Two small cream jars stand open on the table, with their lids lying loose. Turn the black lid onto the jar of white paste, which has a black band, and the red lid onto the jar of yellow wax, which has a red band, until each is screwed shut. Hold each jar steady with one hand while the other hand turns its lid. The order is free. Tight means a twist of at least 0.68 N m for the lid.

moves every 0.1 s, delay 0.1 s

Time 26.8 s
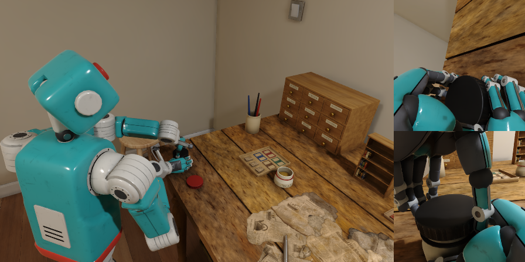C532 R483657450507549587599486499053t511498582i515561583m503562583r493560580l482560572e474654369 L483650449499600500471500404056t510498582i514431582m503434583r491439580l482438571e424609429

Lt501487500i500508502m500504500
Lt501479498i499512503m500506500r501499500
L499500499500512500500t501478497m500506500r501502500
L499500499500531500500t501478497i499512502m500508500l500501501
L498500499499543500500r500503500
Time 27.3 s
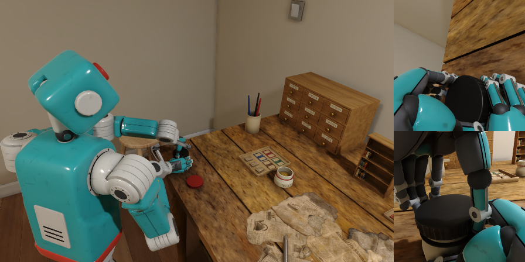C532 R483657450507549587599486499053t511499582i515561583m503562583r492560580l482560572e474654369 L483650449499600500459499409052t511496582i513432583m502435583r492439580l481437570e423610430

L498500499499546500500e479497513
L499500499500547500500t499478496i500511502
L499500499500547500500
L499500499500547500500
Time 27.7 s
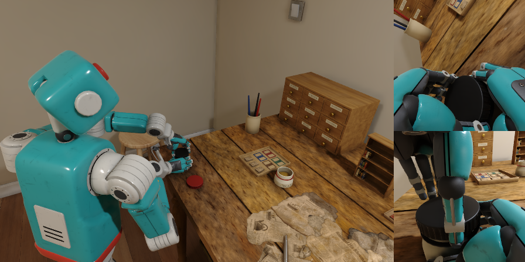C532 R483657450508549587599486499053t511499582i514561583m503562583r492560580l482560572e474654369 L483650449499600499411499455051t511496582i513434583m502436583r491439580l482439571e414609436

L499500499500547500500
L500500499500535499500t498478497r501503500
L500500498500517499500
hold
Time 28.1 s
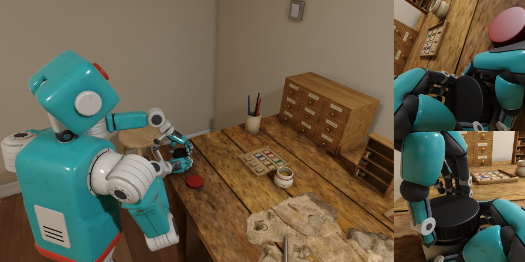C532 R483657450508549587599486499053t512499582i514562583m503562583r492560580l482560572e474654369 L483650449500600499400500509052t511496582i513434583m502436583r492440580l482439571e415611435

Rt497523498i500487500m501493499l490500499 Lt497477496i501509502m502506500
Lt497478497r500502500
Rt499537492i500479498m501489498r501493500 Lt499489500i501505501m501503500r500501500
Rt502548484i499472496m501485498r501491500 Lt501500500i500501500m499500500r500499500
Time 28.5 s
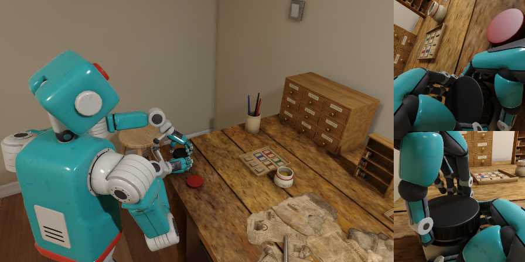C532 R483657449508548587599486499053t511499582i514561583m503562583r492560580l482560571e474654369 L483650449500600500401500511052t510497582i513433583m503436583r492440580l482439571e416612434

Rt502549483 Lt501502500i500499500m499498500r500497500l500498499
Rt502549481i499471495m500484498l490499500 Lt501504500m499495500r500495500l500496498
Rl491498500 Lt500509499i500498500m500495500r500494500l500494497
Li501499500m501498500
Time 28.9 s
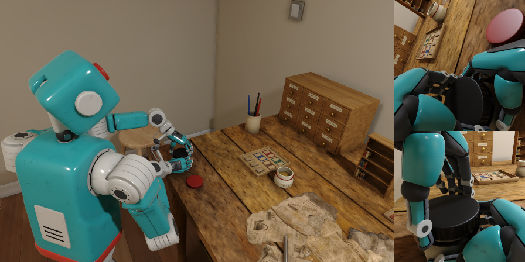C532 R483657450508548587599486499052t511500582i514561583m503562583r492560580l482561571e474654369 L483650449500600500401500511059t511501582i513432582m502433583r491436580l482438571e416612434

Lt499504500i501499500m501501500
Li502499500
L499496498500497500500i501499500
L499489498500491500500
L499488499500478500500
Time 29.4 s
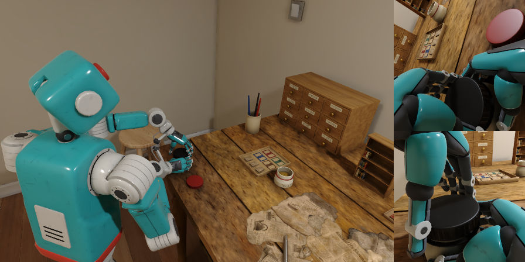C532 R483657450507548587599486499052t511500582i515561583m503562583r492560580l482561571e474654369 L483650449499600500400500510064t510506582i514430582m502433583r491433580l482435569e416611435

L499493500500462501500i500501500
L500497499501452500500i500502501
L501498498501448500500
L501500498500447499500
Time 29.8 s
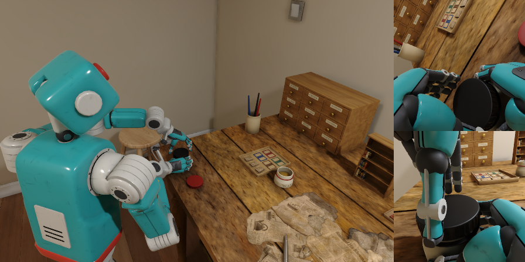C532 R483657450507549587599486499052t511500582i515561583m503562583r492560580l482561571e474654369 L483647449498600500408498461064t510506582i514431582m502433583r491433580l482434569e413607436

L500502499500446499500
L500505499501455499500
Rl492497501 L500508499501471499500t502499500
L500509499500485500500t507499501
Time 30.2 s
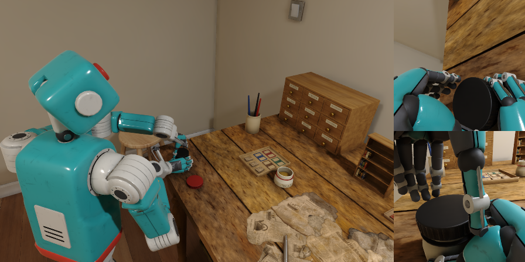C532 R483657449507548587599486499052t511500582i515561583m503562583r492560580l482560571e474654368 L483647449499600500458500409064t504506581i514432583m502433583r491433580l482434569e422607432

L499508498499494500500t510501501
Lt504496500i500504500m500504500r500505500l500505502
Lt500495500i499500500
Lm500504500r500505500l500505502
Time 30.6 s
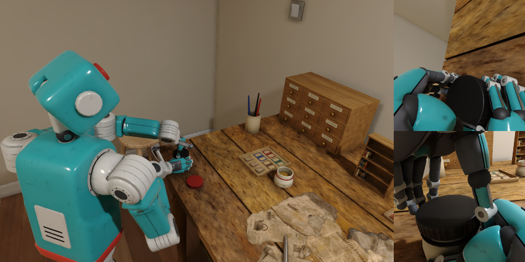C532 R483657449507548587599486499052t511500582i515561583m503562583r492560580l482560571e474654369 L483650449499600499471499404062t511504582i514432583m502433583r492434580l482435570e425609429

Lt499496500i500498500m500499500r500505500l500504501
Lt500495500m500499500r500505500l500504500
Lt500495500r500505500l500503500
Lt500499500r500498500l499497499
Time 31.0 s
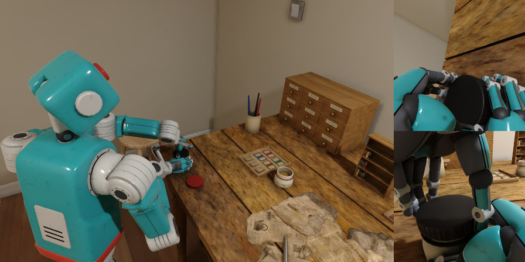C532 R483657449507548587599486499052t511500582i515561583m503562583r492560580l482560571e474654369 L483650449499600499471499404056t510498582i514430582m502434583r491440580l483445573e425609429

Lt501480498i499511503m500506500l499491497
Lt503463490i499522503m500512500
Lt505453479i499529501m500516498r501503500
L499500500500505500500i499528501m501515499r501506500
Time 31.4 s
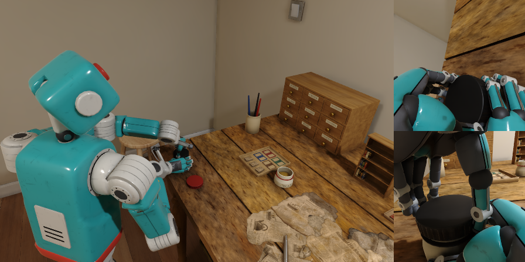C532 R483657449507549587599486499052t511500582i515561583m503562583r492560580l482560571e474654369 L483650449499600499471499404052t510495582i514432583m502435583r491438580l482441572e425609429

L498501500500516500500t505454476i499529498m501519497r501507500l499500500
L498502500500524500500r500507500
L498502499500527500500
L499501499500527500500i499526499l500499500
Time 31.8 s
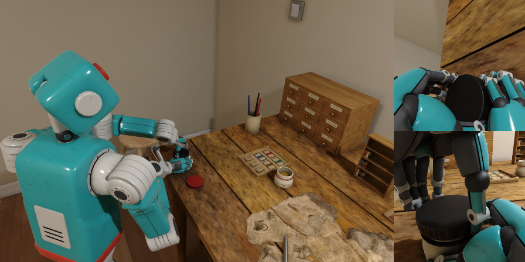C532 R483657449508549587599486499052t511500582i514561583m503562583r492560580l482560571e474654369 L483650449499600500453499412049t512495582i515436583m502436583r491441580l482441572e421609432

L499501499500527500500
L499501499499527500500
L499501499499528500500
Rt501548482m501484497 L499501499500528499500t501454476m502518498r502506500
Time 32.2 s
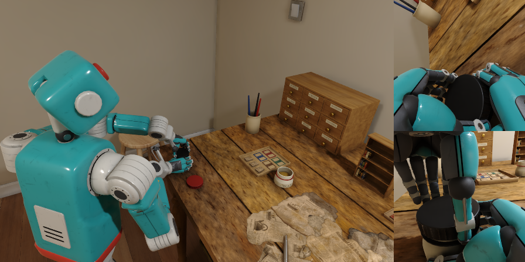C532 R483657449508549587599486499051t511500582i514561583m503562583r492560580l482560571e474654369 L483650449499600500422499437049t513495582i515436583m501436582r491441580l482440572e416610435

L499501498500527499500
L499501498500527500500
L500501499500528500500
L499501499499528500500
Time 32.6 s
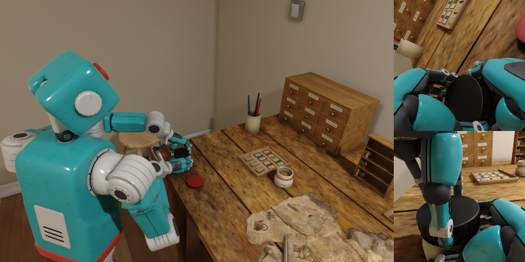C532 R483657449508549587599486499052t511500582i514561583m503562583r492560580l482560571e474654369 L483650449499600500404499472049t510495582i515436583m502436583r491440580l482440572e413611436

L499501498499527500500
L500501498500521500500
L500501498500511500500
L499501497
